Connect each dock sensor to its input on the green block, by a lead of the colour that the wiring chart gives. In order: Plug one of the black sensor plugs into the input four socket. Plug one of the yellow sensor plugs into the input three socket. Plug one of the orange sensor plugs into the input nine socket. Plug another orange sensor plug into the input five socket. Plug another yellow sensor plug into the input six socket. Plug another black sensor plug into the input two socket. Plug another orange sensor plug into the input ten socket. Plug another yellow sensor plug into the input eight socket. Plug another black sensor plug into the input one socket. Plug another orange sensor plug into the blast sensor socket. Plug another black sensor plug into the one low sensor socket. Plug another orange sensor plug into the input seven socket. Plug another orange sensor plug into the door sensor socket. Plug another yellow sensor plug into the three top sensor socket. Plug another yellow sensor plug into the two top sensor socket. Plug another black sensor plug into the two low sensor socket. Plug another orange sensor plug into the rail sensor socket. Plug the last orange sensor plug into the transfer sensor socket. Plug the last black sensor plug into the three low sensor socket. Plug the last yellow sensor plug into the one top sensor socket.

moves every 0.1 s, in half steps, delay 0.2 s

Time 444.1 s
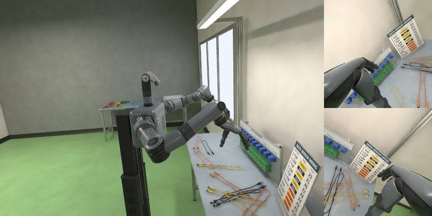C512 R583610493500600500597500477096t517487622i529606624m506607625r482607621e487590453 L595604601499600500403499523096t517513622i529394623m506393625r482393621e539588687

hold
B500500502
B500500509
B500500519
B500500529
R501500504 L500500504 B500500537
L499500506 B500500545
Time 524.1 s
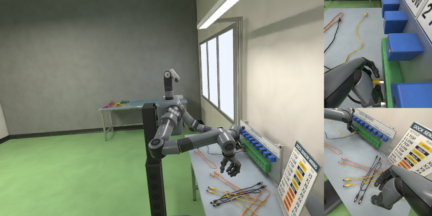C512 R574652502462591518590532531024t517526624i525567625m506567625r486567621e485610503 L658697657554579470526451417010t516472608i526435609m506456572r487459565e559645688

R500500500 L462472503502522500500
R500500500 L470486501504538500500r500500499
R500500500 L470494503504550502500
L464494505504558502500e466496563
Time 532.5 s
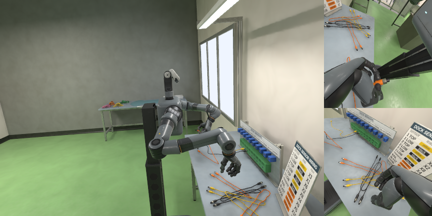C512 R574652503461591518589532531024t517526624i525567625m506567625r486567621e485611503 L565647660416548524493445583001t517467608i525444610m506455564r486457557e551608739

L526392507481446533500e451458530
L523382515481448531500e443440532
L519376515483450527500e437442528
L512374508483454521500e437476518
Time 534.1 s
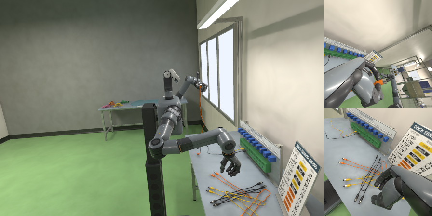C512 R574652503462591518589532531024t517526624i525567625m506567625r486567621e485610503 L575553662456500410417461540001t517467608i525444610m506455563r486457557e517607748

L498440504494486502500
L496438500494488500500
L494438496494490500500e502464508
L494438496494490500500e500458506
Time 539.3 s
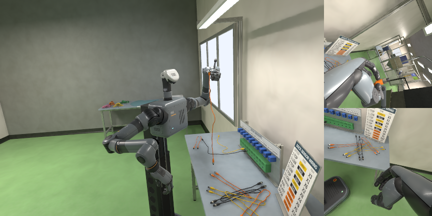C512 R487652480480591537591532472024t517526624i525567625m506567625r486567621e416610533 L582527608421492439446463575002t518468608i525444610m506455563r486457556e591592712

hold
hold
hold
hold
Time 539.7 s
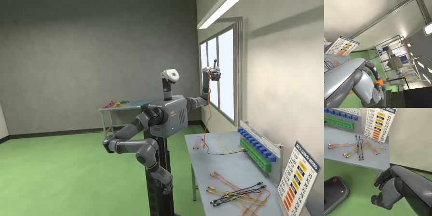C512 R487652480480591537591532472024t517526624i525567625m506567625r486567621e416610533 L582527608421492439446463575002t518468608i525444610m506455563r486457556e591592712

hold
hold
hold
hold
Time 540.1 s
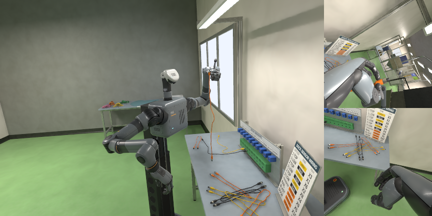C512 R487652480480591537591532472024t517526624i525567625m506567625r486567621e416610533 L582527608421492439446463575002t518468608i525444610m506455563r486457556e591592712

hold
hold
hold
hold
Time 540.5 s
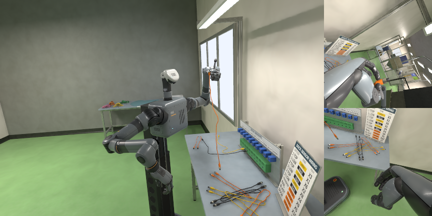C512 R487652480480591537591532472024t517526624i525567625m506567625r486567621e416610533 L582527608421492439446463575002t518468608i525444610m506455563r486457556e591592712

hold
hold
hold
hold
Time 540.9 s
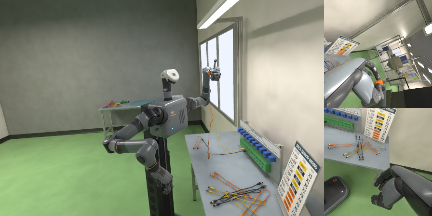C512 R487652480480591537591532472024t517526624i525567625m506567625r486567621e416610533 L582527608421492439446463575002t518468608i525444610m506455563r486457556e591592712

hold
hold
hold
hold
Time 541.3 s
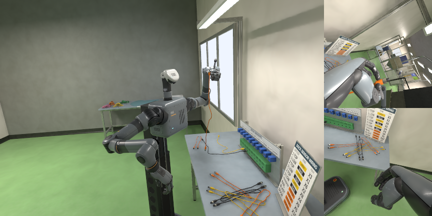C512 R487652480480591537591532472024t517526624i525567625m506567625r486567621e416610533 L582527608421492439446463575002t518468608i525444610m506455563r486457556e591592712

hold
hold
hold
hold
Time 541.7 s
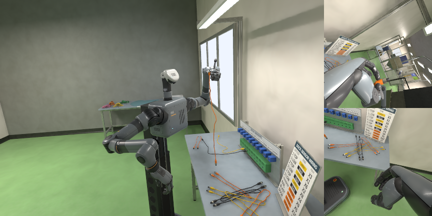C512 R487652480480591537591532472024t517526624i525567625m506567625r486567621e416610533 L582527608421492439446463575002t518468608i525444610m506455563r486457556e591592712

hold
hold
hold
hold
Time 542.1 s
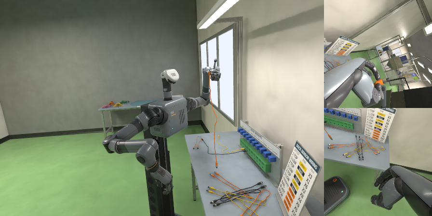C512 R487652480480591537591532472024t517526624i525567625m506567625r486567621e416610533 L582527608421492439446463575002t518468608i525444610m506455563r486457556e591592712

hold
hold
hold
hold
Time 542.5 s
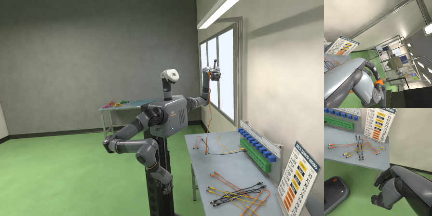C512 R487652480480591537591532472024t517526624i525567625m506567625r486567621e416610533 L582527608421492439446463575002t518468608i525444610m506455563r486457556e591592712

hold
hold
hold
hold
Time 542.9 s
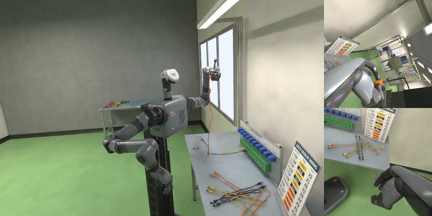C512 R487652480480591537591532472024t517526624i525567625m506567625r486567621e416610533 L582527608421492439446463575002t518468608i525444610m506455563r486457556e591592712

hold
hold
hold
hold
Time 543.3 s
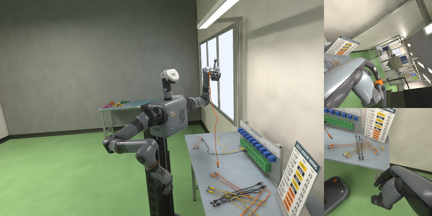C512 R487652480480591537591532472024t517526624i525567625m506567625r486567621e416610533 L582527608421492439446463575002t518468608i525444610m506455563r486457556e591592712

hold
hold
hold
hold
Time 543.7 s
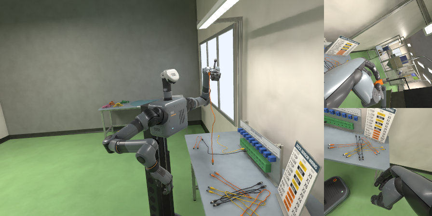C512 R487652480480591537591532472024t517526624i525567625m506567625r486567621e416610533 L582527608421492439446463575002t518468608i525444610m506455563r486457556e591592712

hold
hold
hold
hold
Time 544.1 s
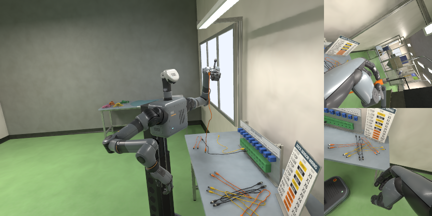C512 R487652480480591537591532472024t517526624i525567625m506567625r486567621e416610533 L582527608421492439446463575002t518468608i525444610m506455563r486457556e591592712

hold
hold
hold
hold
